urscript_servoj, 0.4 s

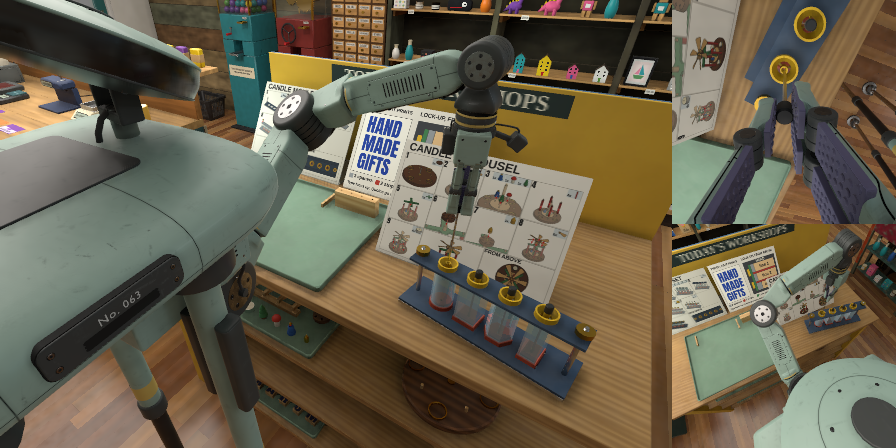R joints -5 121 68 87 57 110 -19, 532 -340 274, 0 0 -100, -97 -25 0, 11. Torso joints 621. Base. Camera -120 -442 652, 72 40 -56, 48 -88 -2
servoj([-0.0879, 2.1197, 1.1868, 1.5221, 1.0033, 1.9182, -0.3258])
rq_move(231)
set_torso([0.621])
set_base([0.000, 0.000, 0.0000])

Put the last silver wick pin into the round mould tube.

servoj([-0.1010, 2.1093, 1.1875, 1.5532, 1.0129, 1.8986, -0.3338])
rq_move(255)
